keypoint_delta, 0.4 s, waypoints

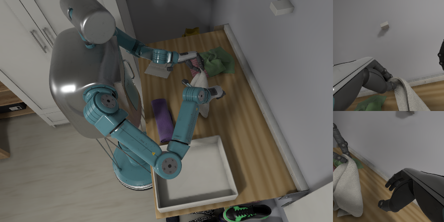R 120 880 626, -2 95 30, 94 -9 33, 40, tips 15 19 124, 21 74 126, 4 75 125. L 86 865 801, 60 77 -23, -77 47 -43, 0, tips 16 -37 125, 23 -51 126, 5 -49 125. Base. Camera 1915, -9 84 54, 99 11 0

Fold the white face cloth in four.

R484533475506482555503483532t500500500i500500500m500501500 L501472496511498524511494519t501472488i496518492m500507496 B500500500
